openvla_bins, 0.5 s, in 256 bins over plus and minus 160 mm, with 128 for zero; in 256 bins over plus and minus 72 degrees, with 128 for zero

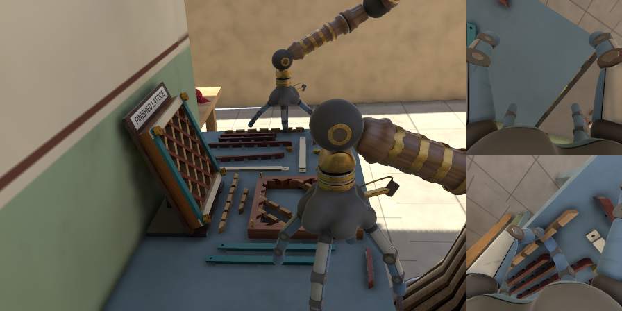R 217 -117 1847, 9 91 41, -15 42 -89, 7, tips 0 -13 178, 145 0 158, 0 14 178, -145 0 157. L 184 209 805, 9 90 42, 88 12 -45, 195, tips 0 110 179, 110 0 179, 0 -110 179, -110 0 179. Base. Camera 713, -9 -90 -42

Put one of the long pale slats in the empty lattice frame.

128 128 128 128 128 128 14 128 122 131 128 128 129 128 138 133 128 128 128 128 128 128 128 128 128 255 128 128 128 128 128 128 128 128 128 128 128 128 128 128 128
